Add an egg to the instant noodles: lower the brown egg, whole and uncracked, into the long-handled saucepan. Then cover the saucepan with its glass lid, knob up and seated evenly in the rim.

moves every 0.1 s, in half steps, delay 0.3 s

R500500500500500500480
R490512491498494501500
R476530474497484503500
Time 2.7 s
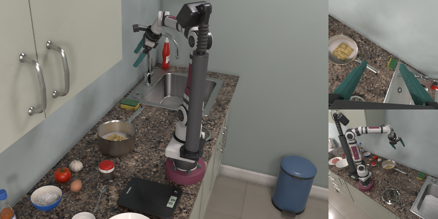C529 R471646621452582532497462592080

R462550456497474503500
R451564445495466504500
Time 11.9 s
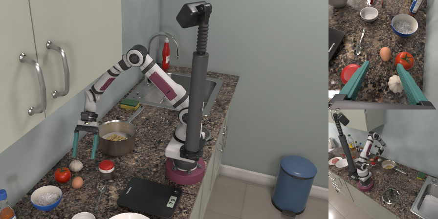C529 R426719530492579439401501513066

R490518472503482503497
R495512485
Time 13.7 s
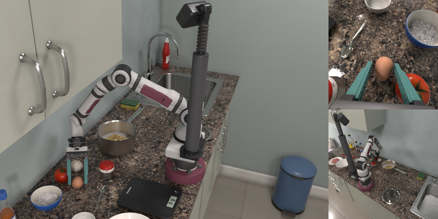C529 R422739513508582443401500487051

R501502502500502500497
hold
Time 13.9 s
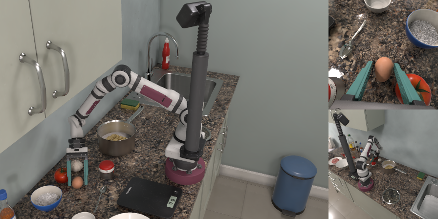C529 R422740513507582443401500487051

hold
R500500500499500498497
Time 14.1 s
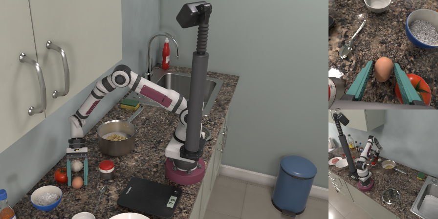C529 R422740513507582443401500487051

hold
R500500500500500500497
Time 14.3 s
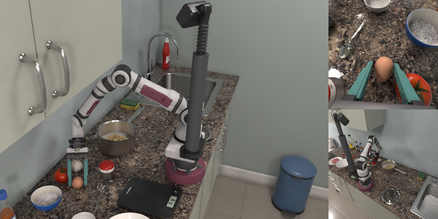C529 R422740513507582443401500488048

R500500500
R500500500500500500497
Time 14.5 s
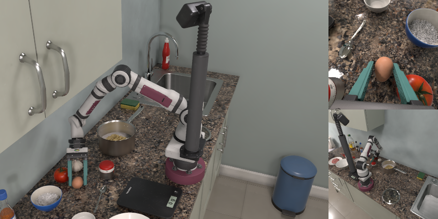C529 R422740513507582443401500488046

hold
hold
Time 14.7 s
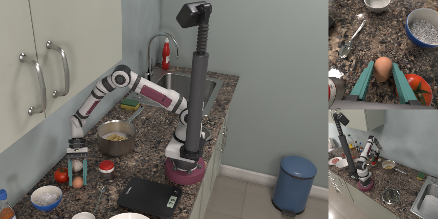C529 R422740513507582443401500488043

hold
hold
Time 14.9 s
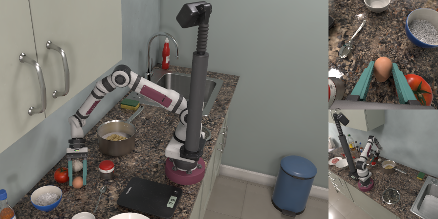C529 R422740513507582443401500488041

R500474513500502500500
R502448529500506500500
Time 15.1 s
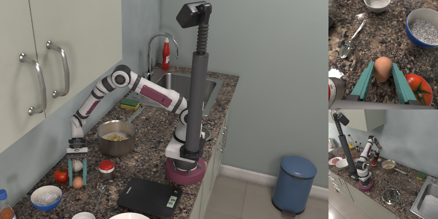C529 R422740513507582443401500488041

R506428549500514500500
R513422561500522500500
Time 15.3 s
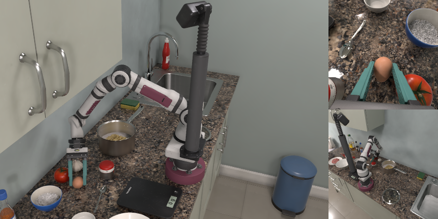C529 R422740513507582443401500488041

R519428567502532499500
R523442568502536499500
